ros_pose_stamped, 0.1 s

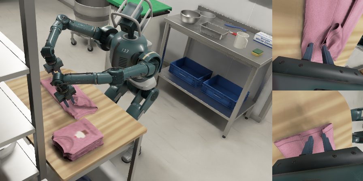R 445 -208 830, -30 0 -95, -95 7 30, 28. L 534 83 835, -35 -1 -94, -93 5 35, 28. Base. Camera 1223 1178 1892, -61 -54 -58, -73 67 14
right_pose: {position: {x: 0.4446, y: -0.2083, z: 0.8305}, orientation: {x: 0.673, y: -0.724, z: -0.106, w: 0.111}}
right_gripper: {position: 0.0278}
left_pose: {position: {x: 0.5338, y: 0.0833, z: 0.8348}, orientation: {x: 0.677, y: -0.714, z: -0.121, w: 0.132}}
left_gripper: {position: 0.0279}
base: {forward: 0.0000, left: 0.0000, turn_left: 0.000}

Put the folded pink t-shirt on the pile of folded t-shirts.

right_pose: {position: {x: 0.4472, y: -0.2088, z: 0.8337}, orientation: {x: 0.676, y: -0.727, z: -0.080, w: 0.083}}
left_pose: {position: {x: 0.5341, y: 0.0838, z: 0.8390}, orientation: {x: 0.680, y: -0.717, z: -0.102, w: 0.115}}
base: {forward: -0.0001, left: 0.0000, turn_left: 0.000}
